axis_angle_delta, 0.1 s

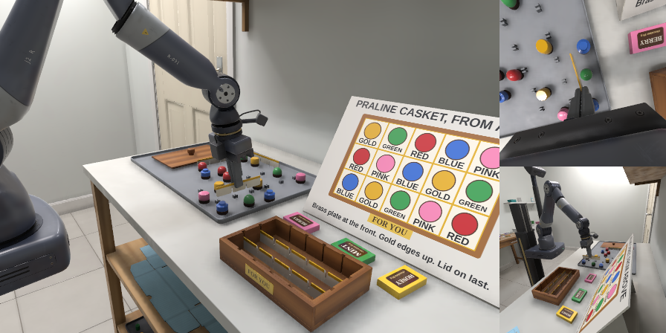R 529 -165 70, 18 -2 -98, -11 -99 0, 1. Base. Camera 9 -754 393, 65 68 -34, 72 -69 1

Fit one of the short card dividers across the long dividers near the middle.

position: -1.9 -4.6 0.9; rotation: 0.57 0.79 -0.25 0.1; gripper: 0.0
base: 0.0 0.0 0.0
